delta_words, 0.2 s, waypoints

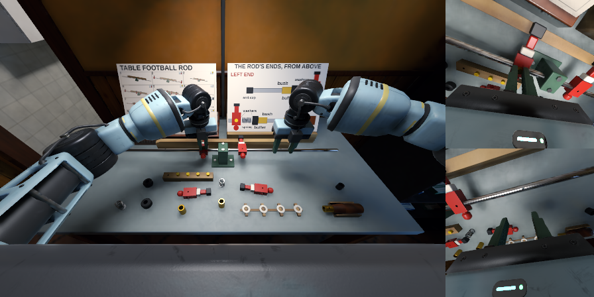R 222 398 376, 0 100 1, 100 0 0, 48. L -79 430 424, 0 100 1, 98 -1 18, 10. Base. Head 0 46. Camera 1429, 0 72 69, 100 0 0

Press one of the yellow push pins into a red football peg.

R left 24 down 1 near 3 tipaway 0 L down 3 open 14 B500500500
